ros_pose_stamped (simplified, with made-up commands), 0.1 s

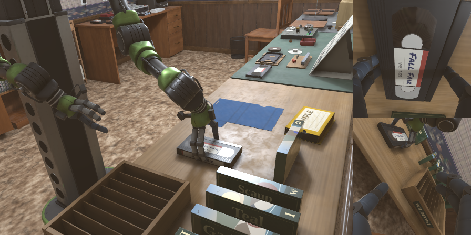R 366 -145 143, 90 23 -37, 43 -36 83, 80, tips 0 -49 146, 12 48 147, -12 48 147. L 628 48 24, 18 1 -98, -6 100 0, 99, tips 0 59 145, 12 -57 147, -12 -57 147. Base. Camera 1016 -608 541, -54 70 -47, 81 58 -8
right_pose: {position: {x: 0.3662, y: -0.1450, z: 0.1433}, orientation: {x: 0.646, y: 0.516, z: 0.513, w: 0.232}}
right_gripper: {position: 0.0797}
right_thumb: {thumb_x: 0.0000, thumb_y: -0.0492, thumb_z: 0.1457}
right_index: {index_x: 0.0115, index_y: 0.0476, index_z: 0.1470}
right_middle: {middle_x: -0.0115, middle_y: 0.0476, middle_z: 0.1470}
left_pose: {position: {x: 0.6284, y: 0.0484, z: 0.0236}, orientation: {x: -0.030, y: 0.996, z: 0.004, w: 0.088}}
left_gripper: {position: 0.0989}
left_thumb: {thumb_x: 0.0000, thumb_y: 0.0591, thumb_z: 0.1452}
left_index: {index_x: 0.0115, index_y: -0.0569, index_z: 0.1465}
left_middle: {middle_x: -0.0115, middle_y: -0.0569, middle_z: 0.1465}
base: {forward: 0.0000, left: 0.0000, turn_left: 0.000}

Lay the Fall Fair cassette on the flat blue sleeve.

right_pose: {position: {x: 0.3665, y: -0.1449, z: 0.1429}, orientation: {x: 0.646, y: 0.517, z: 0.512, w: 0.232}}
right_gripper: {position: 0.0800}
right_thumb: {thumb_x: 0.0000, thumb_y: -0.0490, thumb_z: 0.1460}
right_index: {index_x: 0.0115, index_y: 0.0480, index_z: 0.1470}
right_middle: {middle_x: -0.0115, middle_y: 0.0480, middle_z: 0.1470}
left_pose: {position: {x: 0.6276, y: 0.0485, z: 0.0192}, orientation: {x: -0.030, y: 0.996, z: 0.004, w: 0.088}}
left_gripper: {position: 0.0823}
left_thumb: {thumb_x: 0.0000, thumb_y: 0.0364, thumb_z: 0.1470}
left_index: {index_x: 0.0115, index_y: -0.0412, index_z: 0.1483}
left_middle: {middle_x: -0.0115, middle_y: -0.0412, middle_z: 0.1483}
